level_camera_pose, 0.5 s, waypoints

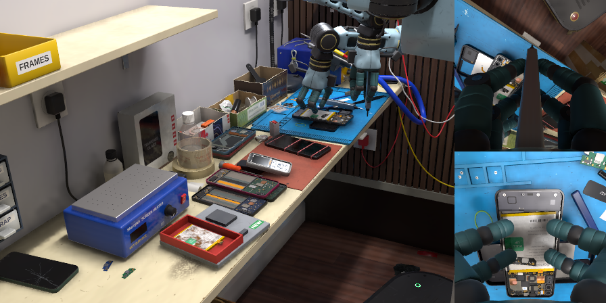R 211 620 1593, -14 99 9, 52 0 85, 29, tips 19 -23 109, 19 23 109, -19 23 109, -19 -23 109. L 331 548 1504, -9 100 2, 5 2 -100, 7, tips 19 13 131, 19 -10 131, -19 -5 130, -19 5 130. Base. Camera 645, -2 42 91, 100 5 0
R553655648486599509552500585029t500500500i500500500m500500500r500500500 L583637626491600502505502400007t500500500i500500500m500500500r500500500 B500500500

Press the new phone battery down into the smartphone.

R554657648485599509552500585029r500501500 L583637626491600502505502400000t499485493i502526485m500520488r500480488
